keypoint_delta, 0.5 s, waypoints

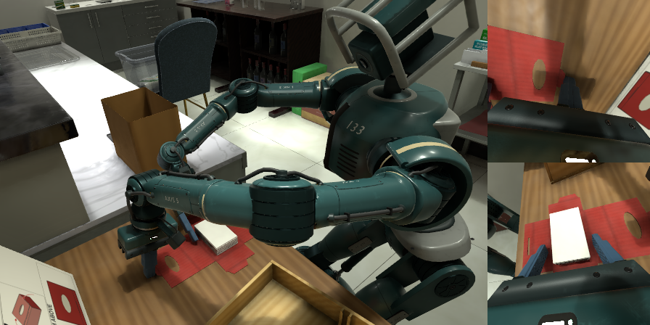R -114 584 624, 47 65 -60, -78 0 -62, 86. L -237 585 500, -16 98 -11, -77 -19 -61, 0. Base. Camera 600, -3 54 84, 100 6 0

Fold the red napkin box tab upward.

R501511500499503503499504502 L492492494526506520527501521 B500500500
